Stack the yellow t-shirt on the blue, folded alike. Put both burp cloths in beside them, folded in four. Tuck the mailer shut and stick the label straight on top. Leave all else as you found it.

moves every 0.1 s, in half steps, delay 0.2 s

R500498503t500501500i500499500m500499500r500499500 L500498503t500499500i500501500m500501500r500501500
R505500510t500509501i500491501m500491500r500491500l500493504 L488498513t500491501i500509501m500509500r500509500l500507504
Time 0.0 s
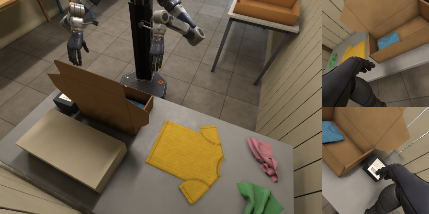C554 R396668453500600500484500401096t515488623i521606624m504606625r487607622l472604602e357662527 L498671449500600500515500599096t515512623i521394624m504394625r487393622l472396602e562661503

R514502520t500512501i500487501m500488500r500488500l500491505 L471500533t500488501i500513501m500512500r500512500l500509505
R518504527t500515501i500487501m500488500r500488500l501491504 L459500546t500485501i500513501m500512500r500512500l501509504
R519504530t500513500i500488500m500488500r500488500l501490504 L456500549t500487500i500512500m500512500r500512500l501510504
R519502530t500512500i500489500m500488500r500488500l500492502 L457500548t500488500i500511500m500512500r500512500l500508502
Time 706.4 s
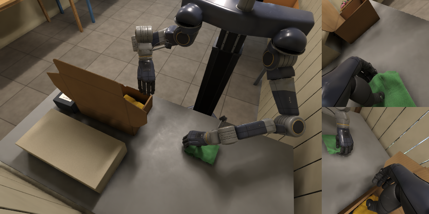C554 R495657387500600500511500401040t515520624i521574626m504574625r487575622l472577609e477655471 L551711342501600499592499460031t515479625i521435626m504432626r488431621l473426610e648665343

Lt500493500i500507500m500506500r500504500l500504500
L501504501t500493500i500507500m500506500r500504500l500505500
Lt501493499i500507499m500506499r500504500l500505500
Lt501492499i500507499m500506499r500504500l500506500
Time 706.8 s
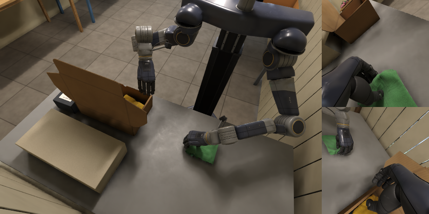C554 R494658387500600500511500401040t515520624i521574626m504574625r487575622l472577609e477655471 L551711342501600499592499460017t514473625i521443626m504439626r488436621l472430610e648665343

L501502501i500506499m500505500r500504500l500506500
Lt501494500i500506499m500504500r500504500l500506500
L501504501t500494500m500505500r500505500l500506499
Lt500493500m500505500r500505500l500506499
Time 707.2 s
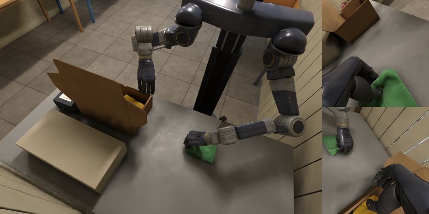C554 R494658387500600500511500401040t515520624i521574626m504574625r487575622l472577609e477655471 L550711342501600499592499460006t515468625i522449626m504446626r488442621l472439610e648665343

Lt501497499i499504499m500506500r500505500l500506500
Lt501492498m500502499r500507500l500507500
L501504501t503478493i498511496m500506497r500507500l500507500
Lt505465485i498517492m500508494
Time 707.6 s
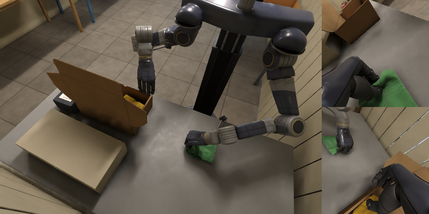C554 R494657387500600500511500401040t515520624i521574626m504574625r487575622l472577609e477655471 L550711342501600499592499460002t514468625i521451625m504449627r488448622l472447609e648665344

Lt506459480i498521490m501511494
Lm501510494
Lt506461480
hold
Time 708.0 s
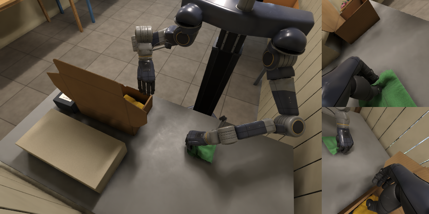C554 R494658387500600500511500401040t515520624i521574626m504574625r487575622l472577609e477655471 L550711342501600499592499460000t514464625i521450626m504449626r488453622l472451609e648665344

hold
hold
hold
L503504500
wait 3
Li497523489
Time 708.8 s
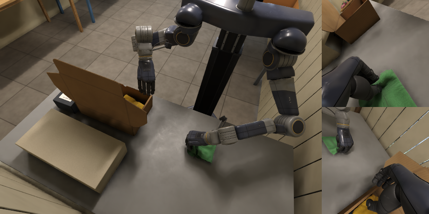C554 R494658387500600500511500401040t515520624i521574626m504574625r487575622l472577609e477655471 L550711342501600500592499460000t515464625i522450626m502450625r488453622l472452609e648665344

hold
hold
hold
Lt505461480m503510495
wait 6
L501498501
L503494503
L504488501
L504482501500500503500
L503480503
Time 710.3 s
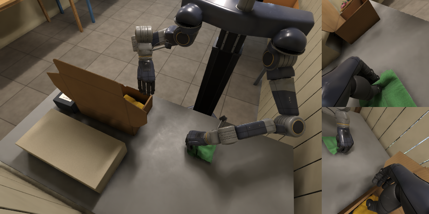C554 R494658387500600500511500401040t515520624i521574626m504574625r487575622l472577609e477655471 L551710342501600500592499460000t515464625i522450626m502450626r488453622l472452609e648665343

L503480503
L503480503
L503480503
L501480501
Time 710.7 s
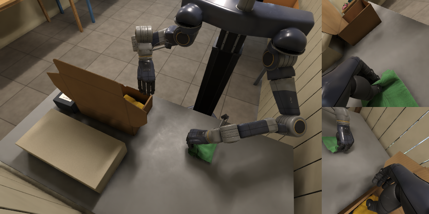C554 R494657387500600500511500401040t515520624i521574626m504574625r487575622l472577609e477655471 L551706342500600500592500460000t515464625i522450626m502450626r488453622l472452609e649664343

L501488501
hold
hold
hold
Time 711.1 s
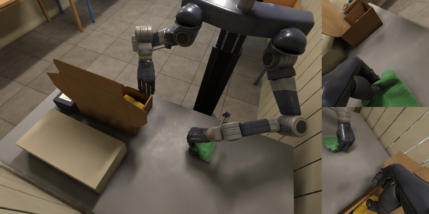C554 R494658387500600500511500401040t515520624i521574626m504574625r487575622l472577609e477655471 L551703342500600500592500460000t515464625i522450626m502450626r488453622l472452609e649663342

hold
L501498501
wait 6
L506486500
L507474498
L507468498
L507468498
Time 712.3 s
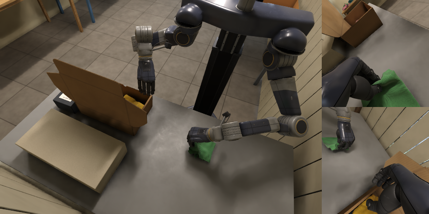C554 R494658387500600500511500401040t515520624i521574626m504574625r487575622l472577609e477655471 L551701342500600500592500460000t515464625i522450626m502450626r488453622l472452609e649662341

L508468497e502482489
L508468497503502500500e504480487
L507468498
L506470500500500500500
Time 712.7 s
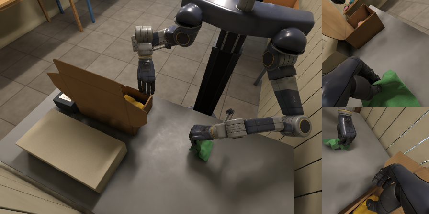C554 R494658387500600500511500401040t515520624i521574626m504574625r487575622l472577609e477655471 L553694341500600500591500460000t515464625i522450626m502450626r488453622l472452609e650659339

L500466503500494500500
L496462504500490500500
L493460505500490500500
L490460505500490500500
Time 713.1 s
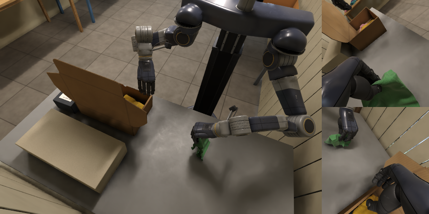C554 R494658387500600500511500401040t515520624i521574626m504574625r487575622l472577609e477655471 L553686341500600501593500463000t515464625i522450626m502450626r488453622l472452609e650656337

L490460505500488500500
L492460506500488500500
L492460506500488500500e492474485
L492462506500490500500
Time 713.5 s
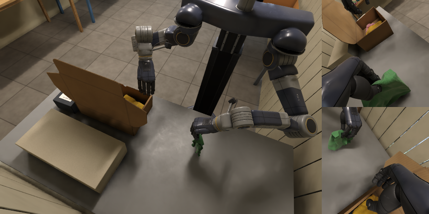C554 R494658387500600500511500401040t515520624i521574626m504574625r487575622l472577609e477655471 L551678342500600501595500470000t515464625i522450626m502450626r488453622l472452609e647652335

L496476504
L500492503500498500500
hold
hold
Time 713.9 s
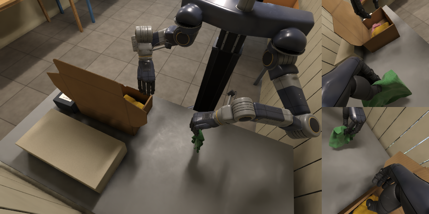C554 R494658387500600500511500401040t515520624i521574626m504574625r487575622l472577609e477655471 L549672343500600501597500476000t515464625i522450626m502450626r488453622l472452609e646648333

hold
hold
hold
hold
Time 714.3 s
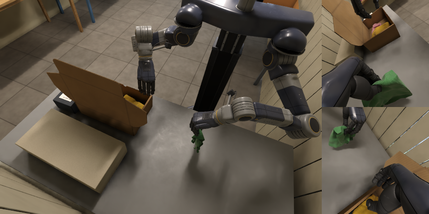C554 R494658387500600500511500401040t515520624i521574626m504574625r487575622l472577609e477655471 L549672343500600501597500476000t515464625i522450626m502450626r488453622l472452609e646648333

hold
hold
hold
hold
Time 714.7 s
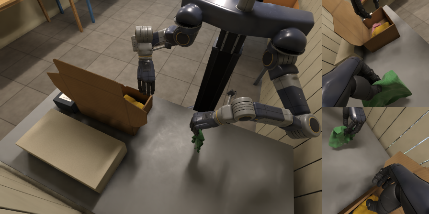C554 R494658387500600500511500401040t515520624i521574626m504574625r487575622l472577609e477655471 L549672343500600501597500476000t515464625i522450626m502450626r488453622l472452609e646648333

hold
hold
hold
hold
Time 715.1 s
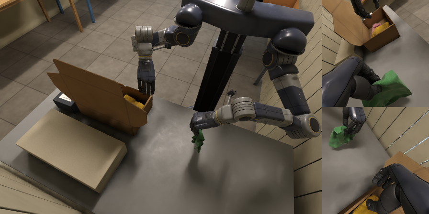C554 R494658387500600500511500401040t515520624i521574626m504574625r487575622l472577609e477655471 L549672343500600501597500476000t515464625i522450626m502450626r488453622l472452609e646648333

L528500490499504499500
L554502479497510497500
L562502475497512495500
L561502477498510493500
L560502475497510495500e539494511
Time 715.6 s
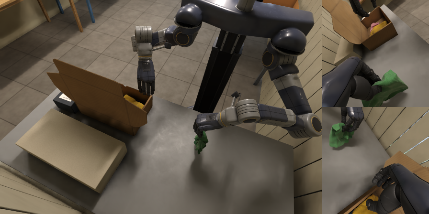C554 R494658387500600500511500401040t515520624i521574626m504574625r487575622l472577609e477655471 L556673340502600499596498471000t515464625i522450626m502450626r488453622l472452609e652649335

L560502475497512495500e539492511
L560502475497512495500e535494512
L553504477498510493500e526496510
L528516490497506489500e506492500
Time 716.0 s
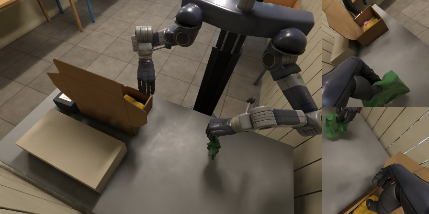C554 R494658387500600500511500401040t515520624i521574626m504574625r487575622l472577609e477655471 L571673333506600496592493462000t515464625i522450626m502450626r488453622l472452609e661648337

L499528501493502483500
L484534509492500482500
L482534511492500482500
L485532508492500482500
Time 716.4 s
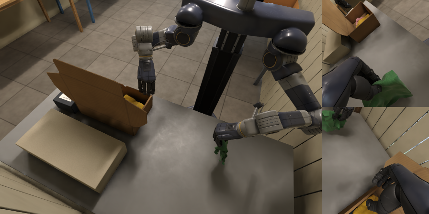C554 R495658387500600500511500401040t515520624i521574626m504574625r487575622l472577609e477655471 L573679332517598493590481461000t515464625i522450626m502450626r488453622l472452609e659646336

L485532508491500484500
L482530511492500488500
L478526513495500490500
L477524511497500492500
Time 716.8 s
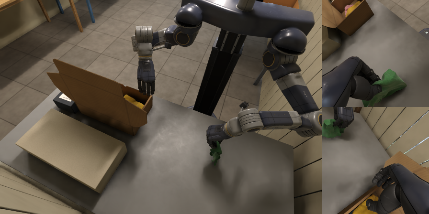C554 R495658387500600500511500401040t515520624i521574626m504574625r487575622l472577609e477655471 L570685333528595487587469462000t515464625i522450626m502450626r488453622l472452609e651645333

L477524511497500492500
L478524513495500493500e465494491
L478524513495500493500
L478524513495500493500
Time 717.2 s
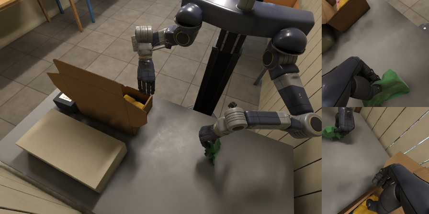C554 R494658387500600500511500401040t515520624i521574626m504574625r487575622l472577609e477655471 L564692336535592484584461463000t514464625i522450626m502450626r488453622l472452609e643644331

L478524513495500493500
L478522513498500496500
L479520511
L479518511
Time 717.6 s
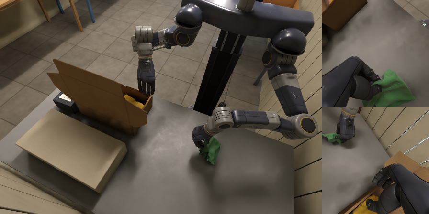C554 R494658387500600500511500401040t515520624i521574626m504574625r487575622l472577609e477655471 L559697338540590482582456464000t514464625i522450626m502450626r488453622l472452609e636645330

L479518511
L479518511
L479518511
L479518511
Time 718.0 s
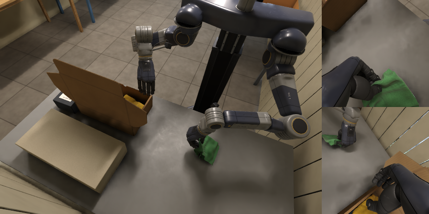C554 R494658387500600500511500401040t515520624i521574626m504574625r487575622l472577609e477655471 L555701340540590482582456464000t514464625i522450626m502450626r488453622l472452609e631647331

L479518511
L482514511500500503500
L486510509502500504500
L486510506503500505500
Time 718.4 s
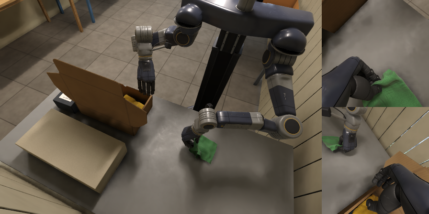C554 R494658387500600500511500401040t515520624i521574626m504574625r487575622l472577609e477655471 L549706343540590482583457464000t514464625i522450626m502450626r488453622l472452609e626649332

L485510508502500507500e495504503
L486510509502500507500e496502502
L488508508503500505500
L493504505502500504500
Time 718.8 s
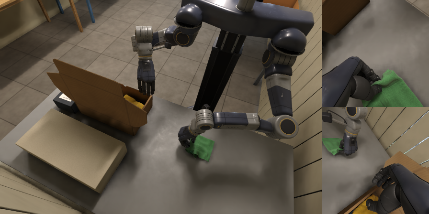C554 R494658387500600500511500401040t515520624i521574626m504574625r487575622l472577609e477655471 L545708344536592484584461463000t514464625i522450626m502450626r488453622l472452609e625650333

hold
hold
hold
hold
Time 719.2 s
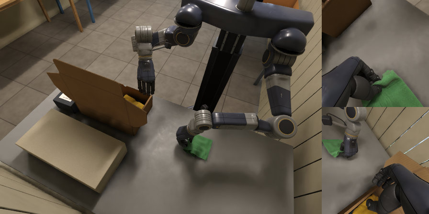C554 R494658387500600500511500401040t515520624i521574626m504574625r487575622l472577609e477655471 L544709345534593485585463463000t514464625i522450626m502450626r488453622l472452609e625651333

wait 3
Li496522489l500499500
Lt504473488i498512495m502503497r499494501l499494501
Lt501495497i499495500m501490500r499488501l499485501
Lt501511500i500482500m501483500r499479500l500480500
Lt500517500i499481499m501487499r500485500
Lt500517501i499484499m501489500r501492499
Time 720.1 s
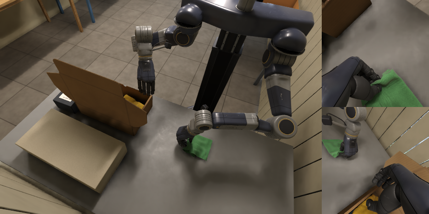C554 R494658387500600500511500401040t515520624i521574626m504574625r487575622l472577609e477655471 L544709345534593485585463463006t515462623i522443626m503440625r487441622l471437610e625651333

Lt500507500i499494500m500495500r501495499l501495500
Lt500501500
Li500501500r500497500
hold
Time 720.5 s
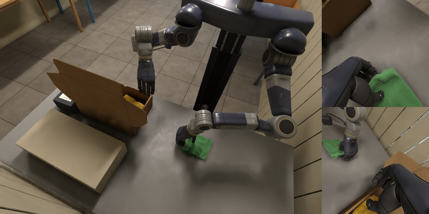C554 R494658387500600500511500401040t515520624i521574626m504574625r487575622l472577609e477655471 L544709345534593485585463463034t515478624i521429625m504430625r488431621l472428610e625651333

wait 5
L500498503
hold
hold
hold
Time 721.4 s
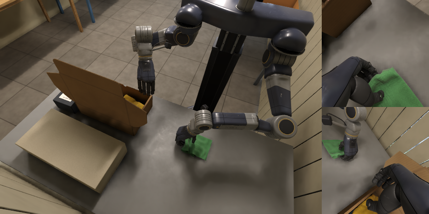C554 R494658387500600500511500401040t515520624i521574626m504574625r487575622l472577609e477655471 L544709345534593485585463463032t515477624i521430625m504430625r488429621l473427610e624651333

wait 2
L497500503503500508500
L492500506508500518500
L491498508511500521500
L492498506510500519500
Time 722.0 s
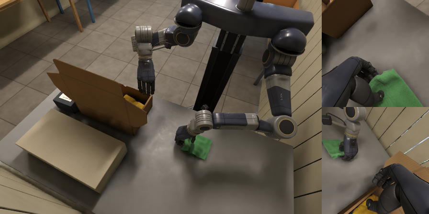C554 R494658387500600500511500401040t515520624i521574626m504574625r487575622l472577609e477655471 L543709346528595487587469462032t515477624i521430625m504430625r488429621l473427610e627653334

L489498506507500519500
L488498508508500518500
L488496508507500517500
L489494506507500517500
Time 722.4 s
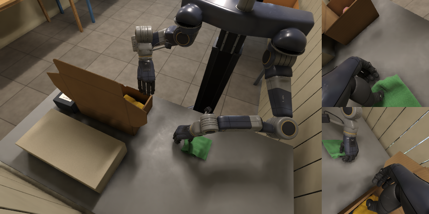C554 R494658387500600500511500401040t515520624i521574626m504574625r487575622l472577609e477655471 L539709347513599495591486460032t515477624i521430625m504430625r488429621l473427610e632658336

L496484504505500512500
L506472500503500508500
L508466497503500505500
L507466498503500505500e511488494
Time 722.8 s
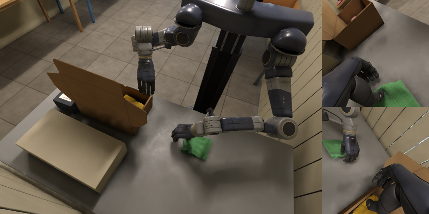C554 R494658387500600500511500401040t515520624i521574626m504574625r487575622l472577609e477655471 L538704348504600498591496460032t515477624i521430625m504430625r488429621l473427610e635660338

L507466498502500504500
L513468498502500504500
L536476487
L560486475
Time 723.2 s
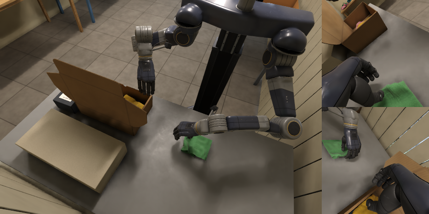C554 R494658387500600500511500401040t515520624i521574626m504574625r487575622l472577609e477655471 L539698347501600500592499460032t515477624i521430625m504430625r488429621l473427610e637658337

L569490471
L572492471e562502515
L572492471e560498517
L572490471500500500500e556496518
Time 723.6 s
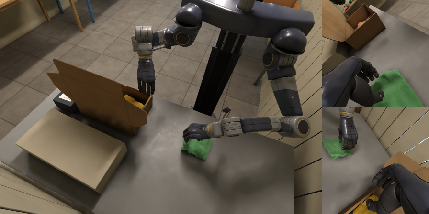C554 R495658387500600500511500401040t515520624i521574626m504574625r487575622l472577609e477655471 L555695340500600500592500460032t515477624i521430625m504430625r488429621l473427610e650659340

L571490472e552498520
L565492472e545498519
L540494482e526496510
L514498496
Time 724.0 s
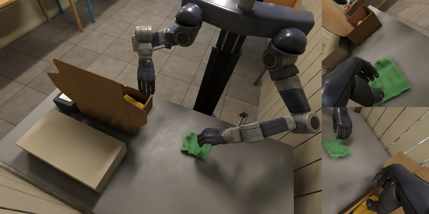C554 R495657387500600500511500401040t515520624i521574626m504574625r487575622l472577609e477655471 L569694334500600499592500460032t515477624i521430625m504430625r488429621l473427610e662659345

hold
hold
hold
hold
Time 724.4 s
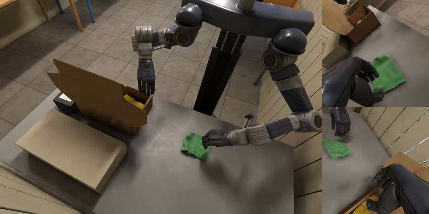C554 R494658387500600500511500401040t515520624i521574626m504574625r487575622l472577609e477655471 L570694334500600500592500460032t515477624i521430625m504430625r488429621l473427610e663659345

L497514503t500502500i500498500m500498500r500498500l500498500
L492528506
L491534508
L491532508
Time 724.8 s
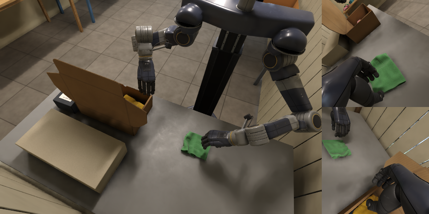C554 R495657387500600500511500401040t515520624i521574626m504574625r487575622l472577609e477655471 L569698335500600500592500460035t515478624i521428625m504428625r488427621l473425610e663660346

L491532508501500501500
L491532508
L495526506
L500518503
